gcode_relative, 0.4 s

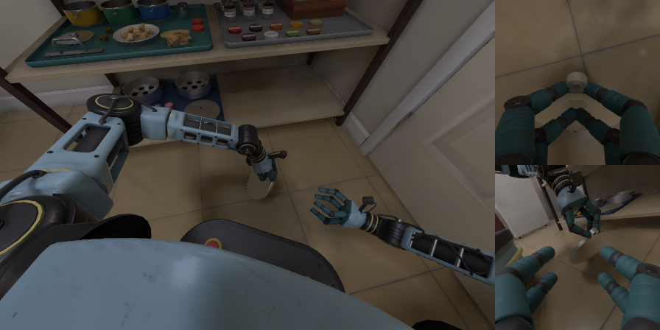R 378 -150 189, 21 97 -8, 92 -23 -31, 52, tips 19 -34 131, 19 34 131, -19 34 131, -19 -34 131. L 448 30 159, 14 -38 -91, -97 -24 -4, 16, tips 18 15 130, 19 -17 130, -19 -6 129, -19 3 129. Base. Head 17 57. Camera 118 20 722, 51 16 -84, 30 -96 0

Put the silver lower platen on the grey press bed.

T1 G91 G1 X10.2 Y19.3 Z-9.9 A-0.6 B2.3 C-0.8 S51.9
T2 G91 G1 X20.1 Y14.6 Z3.8 A-2.1 B-0.7 C15.8 S0.7
